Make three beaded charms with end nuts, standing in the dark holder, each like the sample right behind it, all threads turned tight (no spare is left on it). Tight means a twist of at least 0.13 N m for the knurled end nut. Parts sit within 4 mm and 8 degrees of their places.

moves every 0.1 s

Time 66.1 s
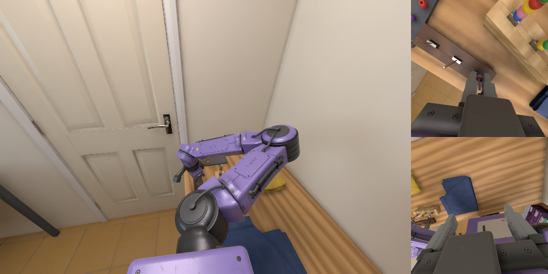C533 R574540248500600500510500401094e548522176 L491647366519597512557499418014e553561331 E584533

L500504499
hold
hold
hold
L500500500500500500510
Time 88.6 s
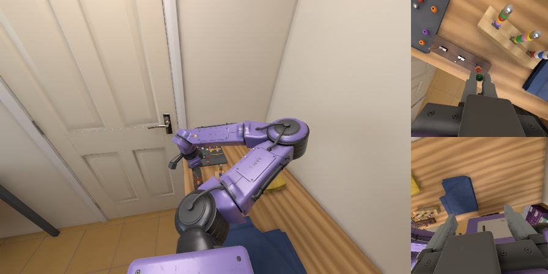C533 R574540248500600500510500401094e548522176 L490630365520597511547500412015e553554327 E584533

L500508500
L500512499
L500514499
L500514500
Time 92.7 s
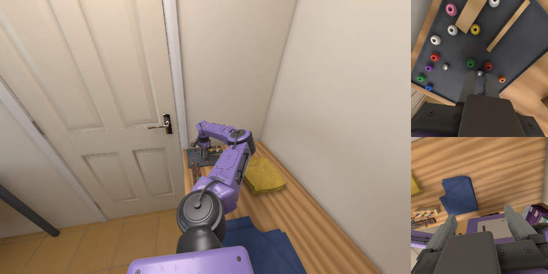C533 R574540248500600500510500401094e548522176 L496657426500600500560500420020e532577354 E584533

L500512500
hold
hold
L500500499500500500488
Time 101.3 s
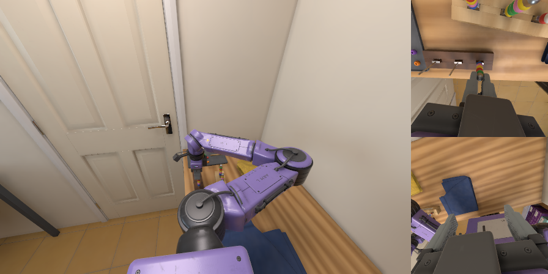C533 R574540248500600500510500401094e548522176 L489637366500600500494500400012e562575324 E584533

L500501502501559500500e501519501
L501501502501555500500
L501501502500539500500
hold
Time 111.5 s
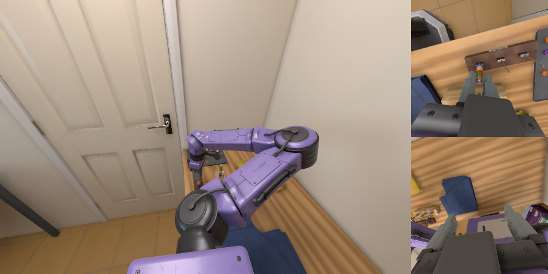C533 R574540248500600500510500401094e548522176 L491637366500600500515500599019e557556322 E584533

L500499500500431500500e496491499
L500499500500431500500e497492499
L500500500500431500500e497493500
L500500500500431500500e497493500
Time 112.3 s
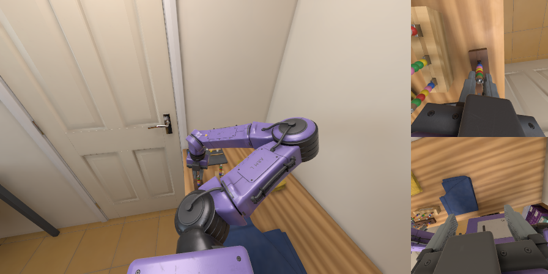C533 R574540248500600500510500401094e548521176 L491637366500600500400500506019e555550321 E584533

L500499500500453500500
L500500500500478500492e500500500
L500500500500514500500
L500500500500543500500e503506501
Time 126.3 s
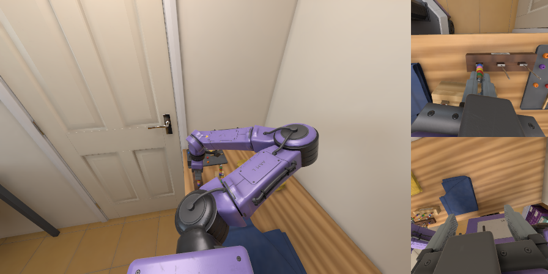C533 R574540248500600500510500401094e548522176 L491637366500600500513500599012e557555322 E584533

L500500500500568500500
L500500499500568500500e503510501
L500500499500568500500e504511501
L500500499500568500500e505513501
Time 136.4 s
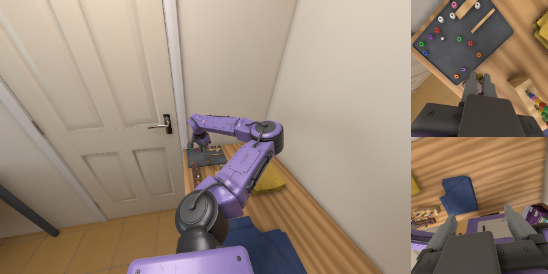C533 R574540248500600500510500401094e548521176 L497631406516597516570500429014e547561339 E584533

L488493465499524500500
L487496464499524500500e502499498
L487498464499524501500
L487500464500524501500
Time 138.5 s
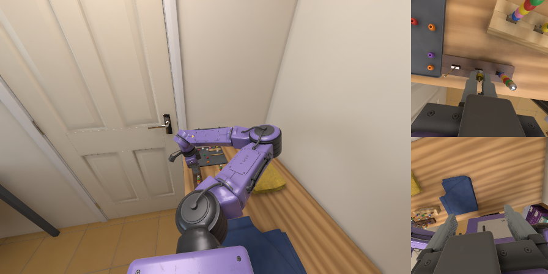C533 R574540248500600500510500401094e548522176 L488643380522597503516500401014e547565341 E584533

L500533500
L500524500
L500512499
L500505499
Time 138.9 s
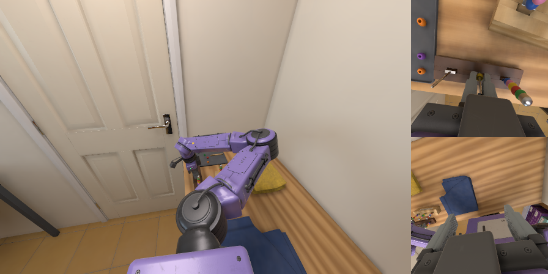C533 R574540248500600500510500401094e548522176 L488651380522597504516500401014e547570342 E584533

hold
hold
hold
L500501500500500500510
L500501500500500500508
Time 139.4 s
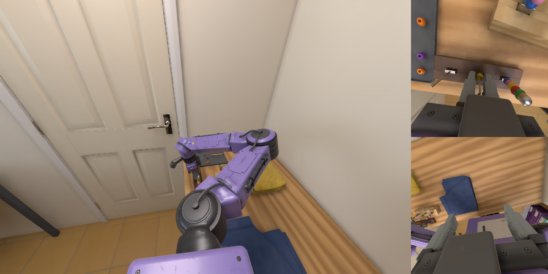C533 R574540248500600500510500401094e548522176 L488651380522597504516500401024e547570343 E584533

hold
hold
L500498500
L500492500
L500484500
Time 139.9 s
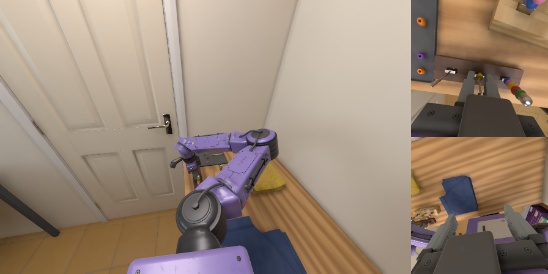C533 R574540248500600500510500401094e548522176 L488651380522597504516500401022e547570342 E584533

L500469500
L500456501e504484491
L502448508499500501500e504482490
L504450518499499502500e500483493
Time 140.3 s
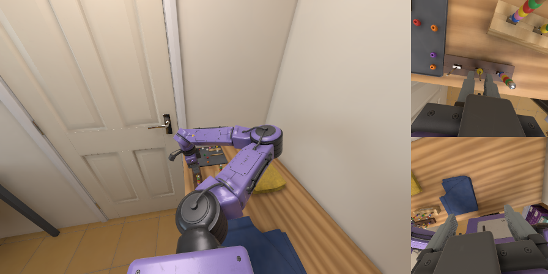C533 R574540248500600500510500401094e548522176 L488637381522598504516500401022e548565340 E584533

L507465536499498504500e496490500
L510484552499497505500e491498508
L512501562498497506500e488509515
L512512564499497506500e486515518
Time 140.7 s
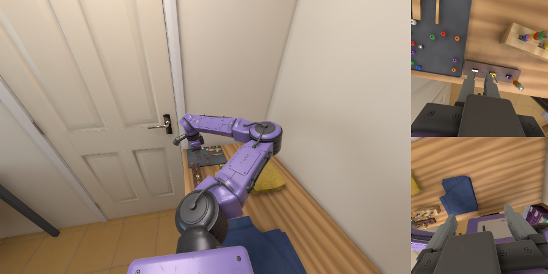C533 R574540248500600500510500401094e548522176 L491629396516599502519499402022e546563341 E584533

L511524560499497507500
L511534555499497507500
L510541551499497507500
L509544549500497507500e478532521
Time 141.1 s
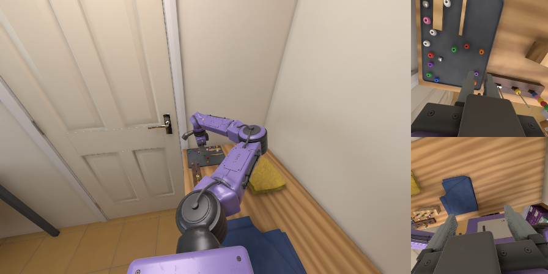C533 R574540248500600500510500401094e548522176 L495639416508600500522498403022e539571349 E584533

L508539545500497506500e476531519
L507531541500497505500
L506520531
L504512522501498502500
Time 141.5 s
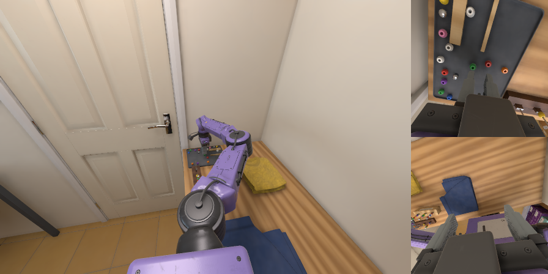C533 R574540248500600500510500401094e548521176 L497651430501600499525499403022e530579355 E584533

L502505511
L501502505
hold
hold
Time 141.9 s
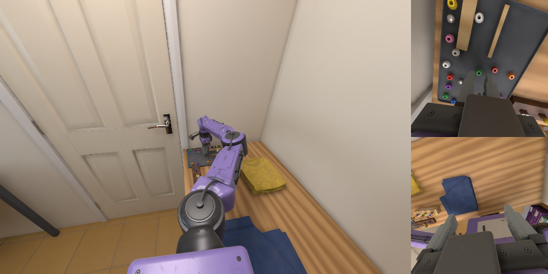C533 R574540248500600500510500401094e548521176 L498652434500600500526500404022e527581357 E584533

hold
L500503500500499500500
L499507500500498500500
L499514500500496500500
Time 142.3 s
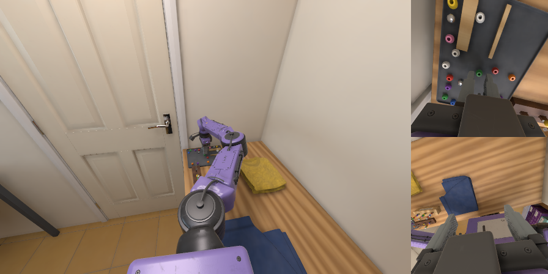C533 R574540248500600500510500401094e548521176 L498654434500600500528500404022e527581357 E584533

L499518500500496500500
L499517500
L499513500
hold
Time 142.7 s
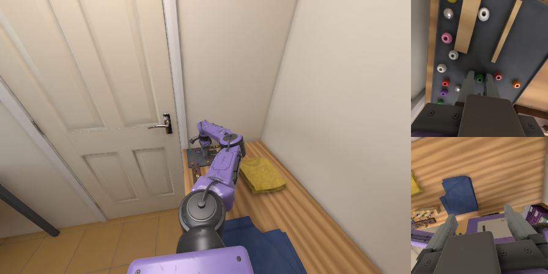C533 R574540248500600500510500401094e548521176 L498659434500600500531500405022e526584357 E584533

hold
hold
L500500499500499500489
hold
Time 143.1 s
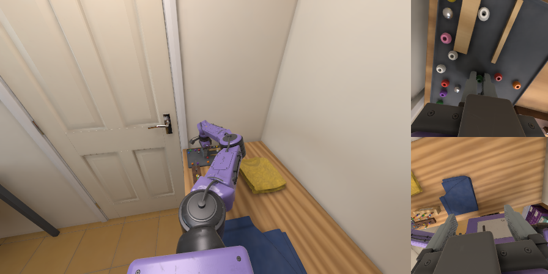C533 R574540248500600500510500401094e548521176 L498660434500600500531500405014e526584357 E584533

hold
hold
L501493500500500500496
L500486499
L499472493500498500500e513488493
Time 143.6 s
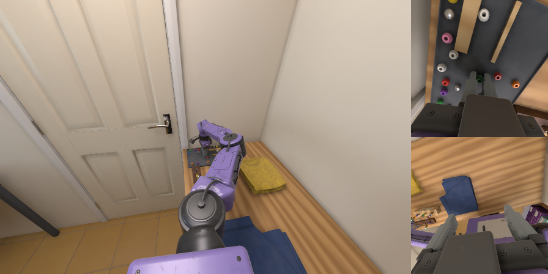C533 R574540248500600500510500401094e548521176 L498658433500600500532500405014e526583357 E584533

L497462484500494500500
L495457470500488500500
L493459458500483500500
L491461450499480500500e535474474
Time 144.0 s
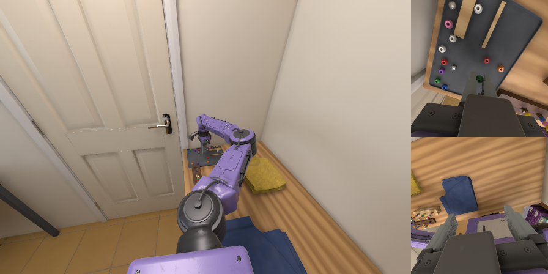C533 R574540248500600500510500401094e548521176 L496644425500600501543501410014e536575352 E584533

L490462446499479500500e532477473
L490467444499478500500e529481473
L489473441498478500500
L489483439498478500500
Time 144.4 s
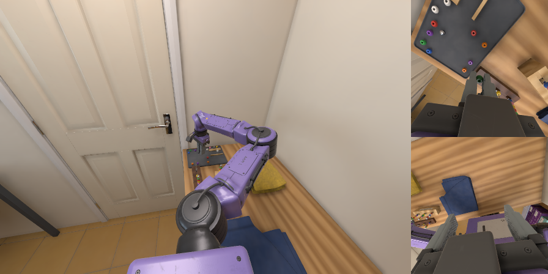C533 R574540248500600500510500401094e548521176 L493633406500600501564501424014e547568342 E584533

L489492437498478500500e523492473
L490498442499480500500
L491501450499483500500
L494501464499488500500
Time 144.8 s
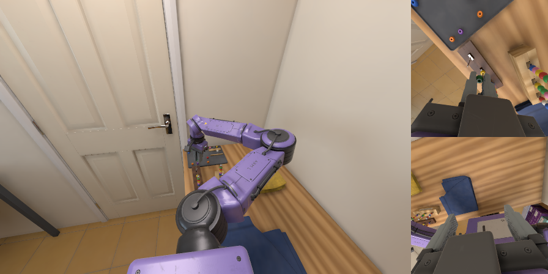C533 R574540248500600500510500401094e548522176 L489630386500600501581501441014e554565333 E584533

L496502475498492500500
L497501487
hold
hold
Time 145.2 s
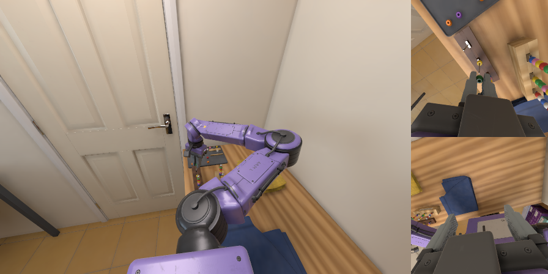C533 R574540248500600500510500401094e548522176 L488631380500600500585500447014e555564331 E584533

hold
hold
L500505499
L500510500e502507501
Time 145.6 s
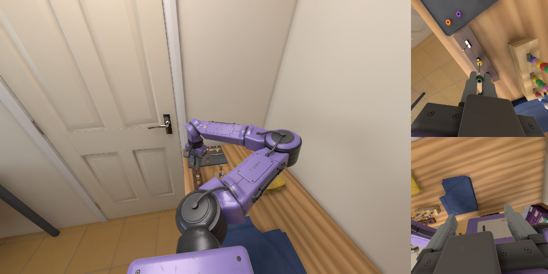C533 R574540248500600500510500401094e548522176 L488632380500600499585499447014e555564331 E584533

L500514500
L500515500
L500517500
L500520500
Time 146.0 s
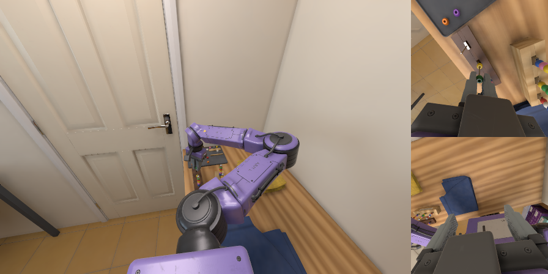C533 R574540248500600500510500401094e548522176 L488637380500600499585499447014e555567332 E584533

L500526500e500512504
L500531500e501515504
L500528500
L500521500
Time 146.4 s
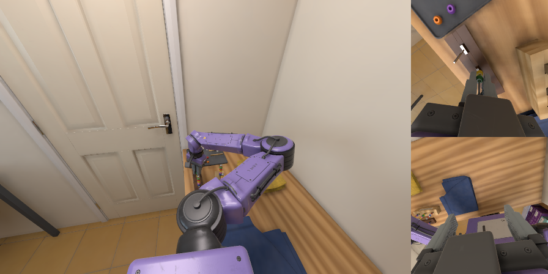C533 R574540248500600500510500401094e548522176 L488647380500600499585499447014e555571333 E584533

hold
L500504499
hold
hold
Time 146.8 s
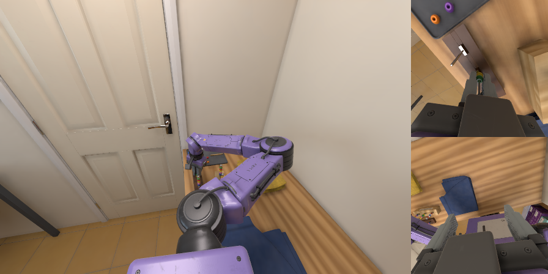C533 R574540248500600500510500401094e548522176 L488649380500600500585500447014e555572334 E584533

hold
L500500500500500500510
L500500500500500500508
hold
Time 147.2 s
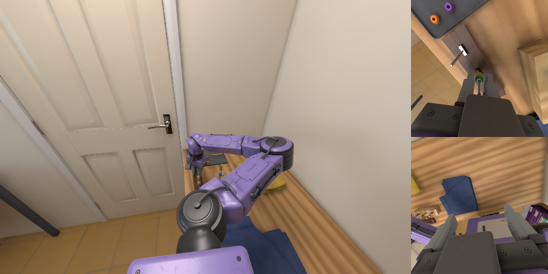C533 R574540248500600500510500401094e548522176 L488649380500600500585500447022e555572334 E584533

L500500500
L500499500
L500493500501499500500
L500484500502497499500
L501467501503494498500e502484493
L500455503504492498500e500479493
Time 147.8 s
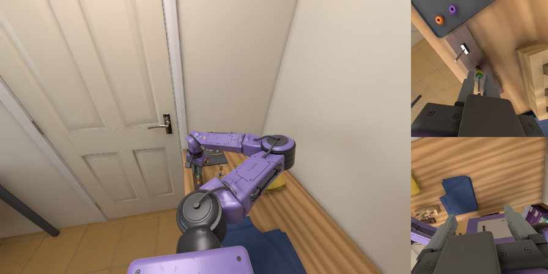C533 R574540248500600500510500401094e548522176 L488644380501600502587500450022e555569333 E584533

L497452516505490497500e494478500
L493460531506488497500e486481510
L488475549507487497500e477487522
L484489562507488497500e471495530
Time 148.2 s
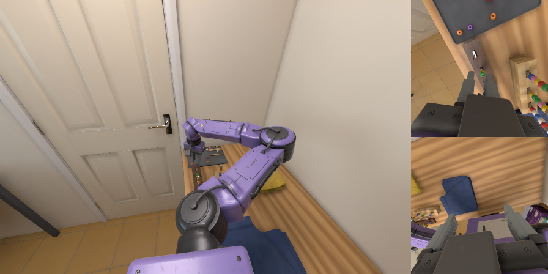C533 R574540248500600500510500401094e548522177 L486629389504600509592500462022e551563335 E584533

L483497568507488498500e467501534
L484500570507488498500e465505533
L485500570508488498500e464507531
L486501570508488498500e463511529
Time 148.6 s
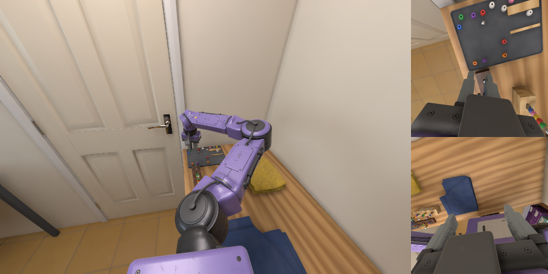C533 R574540248500600500510500401094e548522176 L481629413504598517597500476022e539564347 E584533

L486506569509488499500
L486514566510487499500
L487531552510486499500
L489545536510486499500
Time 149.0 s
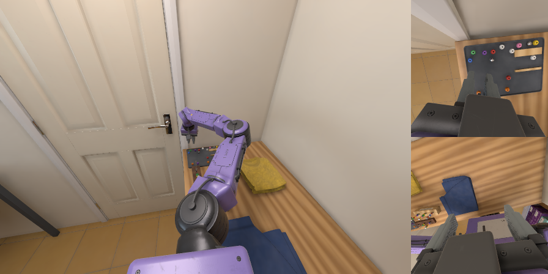C533 R574540248500600500510500401094e548522176 L476633436502596527600500491022e526569355 E584533

L490550525509487500500e488525509
L491545521508489500500e489524507
L492531519506491500500e489521506
L494518516505494500500e490513505
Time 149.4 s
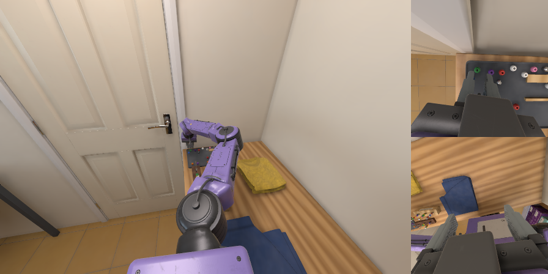C533 R574540248500600500510500401094e548522176 L473649444499594535600500505022e521577359 E584533

L497507511
L499502505
hold
hold
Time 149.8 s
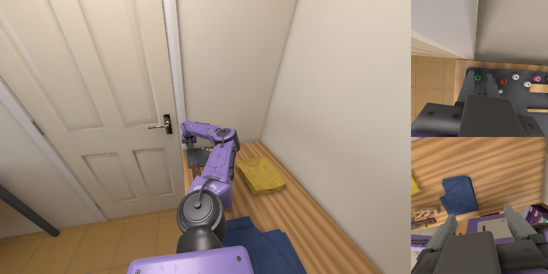C533 R574541248500600500510500401094e549522176 L472651447498593537600500507022e520579359 E584533

hold
L500504500
L500509499
L500515499
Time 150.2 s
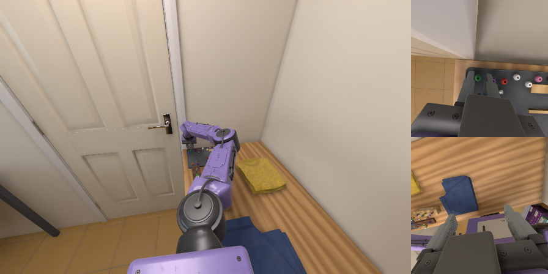C533 R574541248500600500510500401094e549522176 L472653447498593538600500507022e520579359 E584533

L500519499
L500517500
L500512500
L500506500
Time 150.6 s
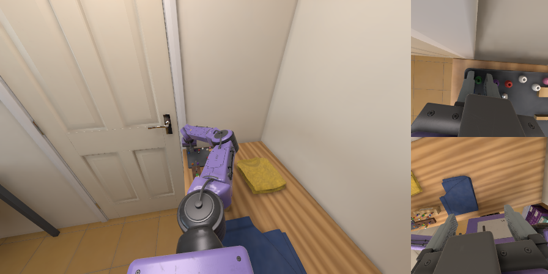C533 R574541248500600500510500401094e549522176 L472658447498593538600500507022e518581360 E584533

hold
hold
L500500499500500500489
hold
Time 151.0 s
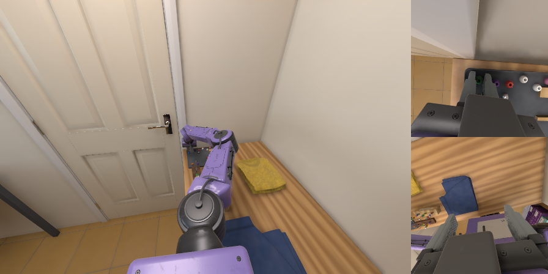C533 R574541248500600500510500401094e549522176 L472659447498593538600500507014e518581360 E584533

hold
L500500500
hold
L500500500500500500496
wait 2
L500494500
L500486499
L502473492
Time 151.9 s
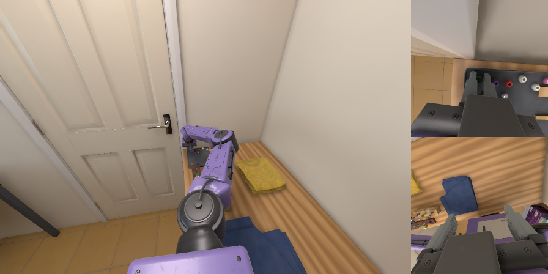C533 R574541248500600500510500401094e549522176 L472657446498593538600500507014e519581360 E584533

L504464482500501500500e523483491
L508461468500503500500e534480485
L511463455499504500500
L514466447499505500500
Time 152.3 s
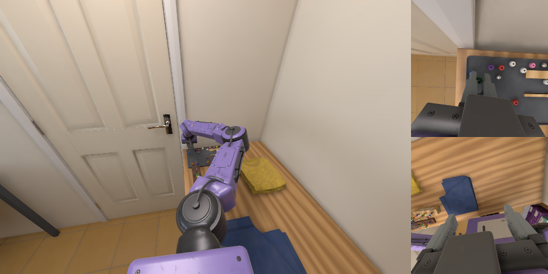C533 R574540248500600500510500401094e548522176 L474645437498593538600500505014e529574355 E584533

L514468444499504500500
L514470443499505500500e537476469
L514471442499505500500e534479468
L515476441499505500500e532482466
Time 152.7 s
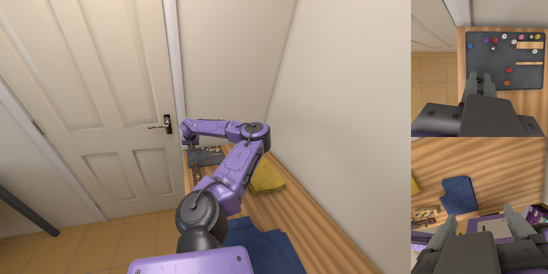C533 R574540248500600500510500401094e548522176 L479634418500592538600500499014e543565345 E584533

L515482439499505500500e530484465
L516491437499505500500e528488464
L515497437499504500500e525491464
L514501443499504500500e522493466
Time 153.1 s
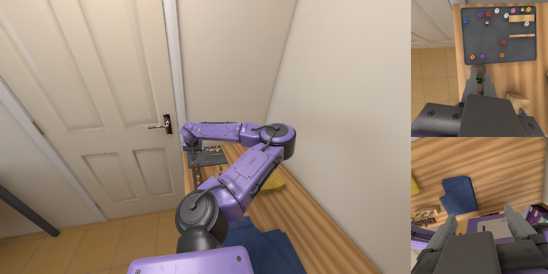C533 R574540248500600500510500401094e548522176 L485629396502592538600500494014e553560332 E584533

L512502451499503500500e517495470
L509501464499503500500e512497478
L506501476e508499485
L503501487
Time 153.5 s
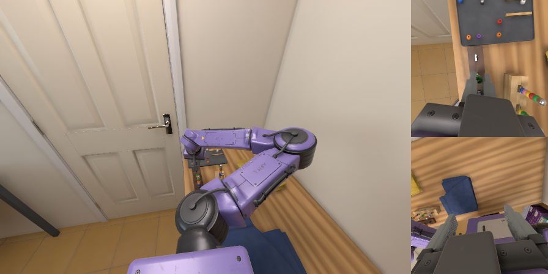C533 R574540248500600500510500401094e548522176 L488629382503593538600500490014e558559323 E584533

hold
hold
hold
hold
L500506500
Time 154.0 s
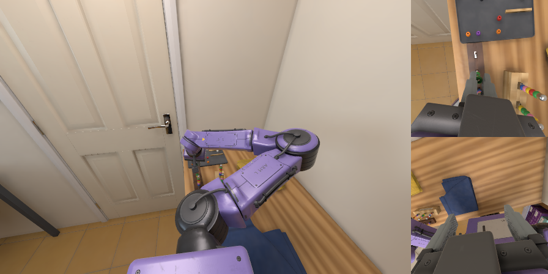C533 R574540248500600500510500401094e548522176 L488629381503593537600500490014e558559322 E584533

L500512499
L500516499
L500517499
L500522500
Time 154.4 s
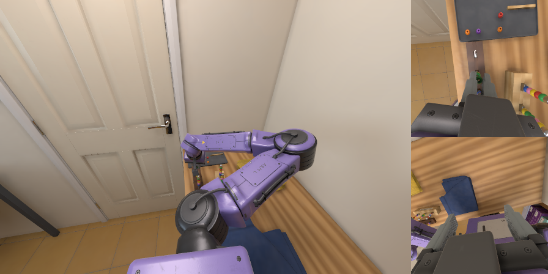C533 R574540248500600500510500401094e548522176 L488634381503593537600500490014e558560323 E584533

L500527500e497510510
L500527500e497511510
L500522500e498510508
L500513500
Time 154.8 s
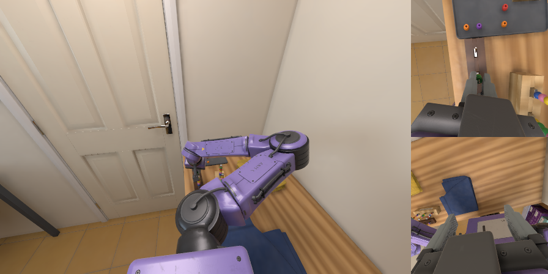C533 R574540248500600500510500401094e548522176 L488643381504593537600500490014e557563326 E584533

hold
hold
L500500499
hold
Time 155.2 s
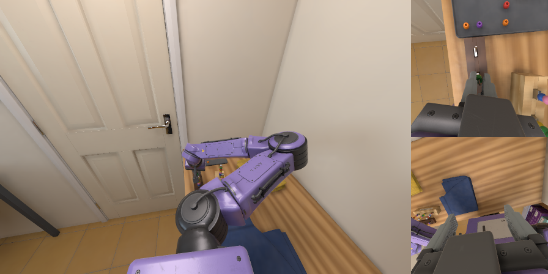C533 R574540248500600500510500401094e548522176 L488645381503593537600500490014e557564327 E584533

L500500500500500500510
L500500500500500500508
hold
hold
L500498500
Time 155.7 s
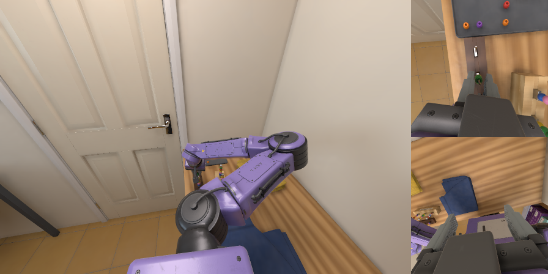C533 R574540248500600500510500401094e548522176 L488645381503593537600500490022e557564327 E584533

L500492500
L500483500
L500468500
L501456505e502487488
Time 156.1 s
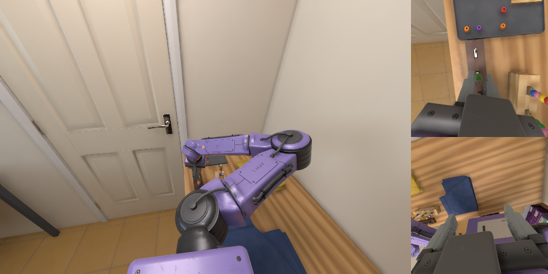C533 R574540248500600500510500401094e548522176 L488637381503593537600500490022e558561325 E584533

L506460523e500491494
L511474544e496498506
L515488560500499500500e490503517
L517496567e488506522
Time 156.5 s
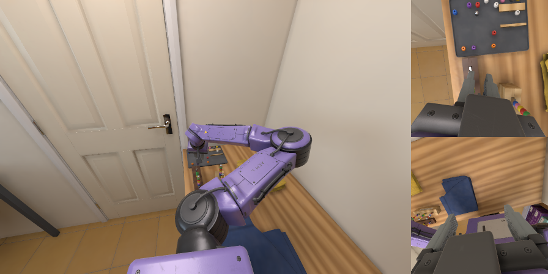C533 R574540248500600500510500401094e548522176 L492628396503593537600500491022e557559326 E584533

L516499569500498500500e486509526
L516500568e482509529
L515502568e480513531
L515507568501499499500e477516532
